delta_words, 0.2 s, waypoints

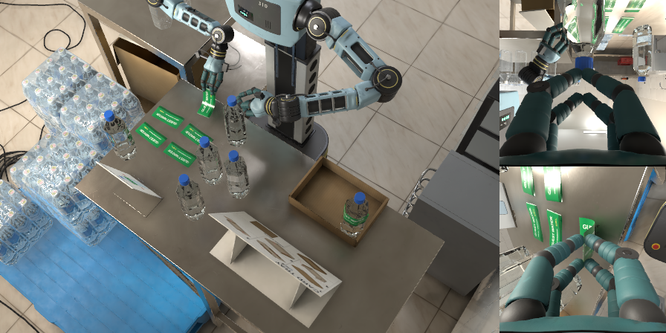R -244 1753 1275, -30 80 -52, 39 60 70, 0, tips 19 -5 133, 19 10 133, -19 10 133, -19 -6 133. L -98 1540 1068, -67 53 52, -61 1 -79, 0, tips 19 6 132, 19 -8 132, -19 -7 131, -19 7 131. Base. Camera 1840, -4 88 47, 100 5 0

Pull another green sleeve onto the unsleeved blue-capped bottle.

R left 9 up 23 near 19 tipaway 13 tipright 8t500506497i500490496m500490496r500509496 L right 4 down 8 near 3 tipaway 6 tipleft 8t500495498i500506497m500505498r500495498 B500500500
